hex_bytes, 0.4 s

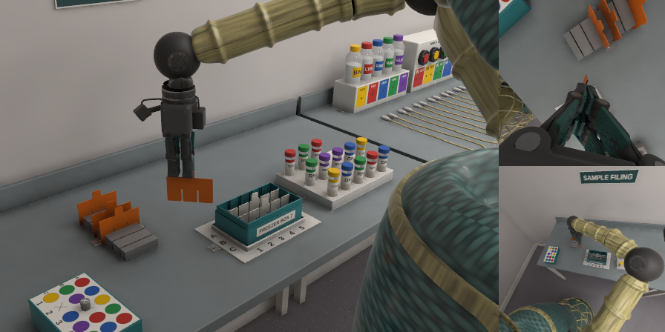R -126 489 971, 0 100 0, 9 0 100, 1. Base. Camera 669, 1 44 90, 100 -3 0

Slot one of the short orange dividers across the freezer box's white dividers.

441A3C81C7F9804EDFFFF800800800
